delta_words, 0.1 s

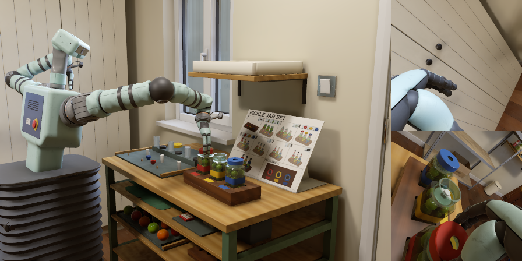R 41 381 1544, 0 100 0, 0 0 -100, 52, tips 11 8 104, 20 72 106, 5 73 105. L -684 179 2163, 0 100 0, 26 -1 -97, 81, tips 13 10 103, 18 -89 104, 3 -90 105. Base. Camera 525, 0 19 98, 100 1 0

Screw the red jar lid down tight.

R away 1 cw 13 close 15t505524496i498487498m499486497 L right 0 tipaway 0 B500500500
